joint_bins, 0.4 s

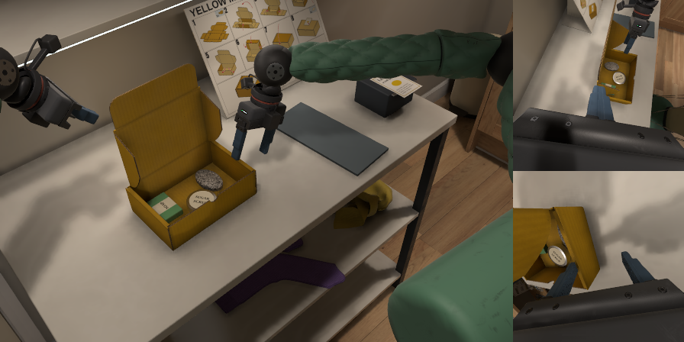R joints 107 46 -101 106 116 -71 47, 747 -121 71, -5 37 -93, 14 -92 -37, 81. L joints 99 51 -71 98 115 -78 -28, 794 193 285, 17 -62 -77, -98 -20 -6, 0. Torso joints 439. Camera 2 328 841, 61 -38 -69, -55 -83 -3

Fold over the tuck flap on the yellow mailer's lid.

128 128 128 128 128 128 128 185 161 85 105 106 98 80 146 1 130
